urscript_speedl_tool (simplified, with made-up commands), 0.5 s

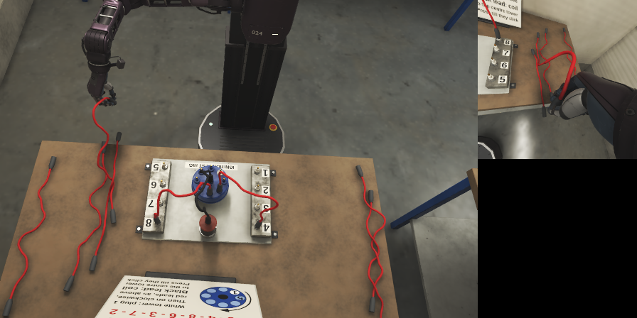R -338 1009 696, 31 95 6, -58 24 -78, 9, tips 9 30 105, 18 49 106, 4 53 109, -8 34 55, -18 33 50. Base. Camera 2069, 7 90 44, 100 -8 0

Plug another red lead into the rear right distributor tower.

speedl(in_tool([-0.007, 0.017, -0.055, -0.07, 0.02, 0.00]), a=5)
rq_move(255)
set_thumb([0.000, 0.000, 0.000])
set_index([0.000, 0.000, 0.000])
set_middle([0.000, 0.000, 0.000])
set_ring([0.000, 0.000, 0.000])
set_little([0.000, 0.000, 0.000])
set_base([0.000, 0.000, 0.000])
